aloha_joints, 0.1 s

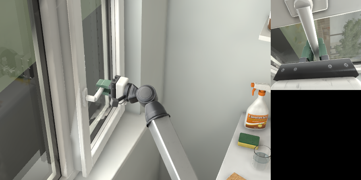R joints 41 117 198 267 66 -51 -145, 798 -580 1368, 100 7 0, 0 0 100, 17. Camera 134 621 2366, 32 -74 -60, -91 -40 1
[0.720, 2.034, 0.198, 0.267, 1.160, -0.891, -2.530, 0.18]

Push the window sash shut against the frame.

[0.700, 2.032, 0.201, 0.270, 1.121, -0.847, -2.510, 0.00]
